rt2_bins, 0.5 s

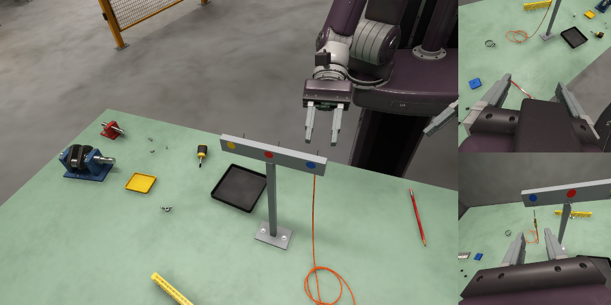R 413 -323 307, 87 -8 -49, -9 -100 0, 40. L 333 -42 227, 38 -64 -67, -86 -51 0, 94. Camera 874 -365 752, -65 -23 -72, -20 97 -13

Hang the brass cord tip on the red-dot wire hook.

0 141 125 120 128 128 126 168 128 128 128 128 128 128 0
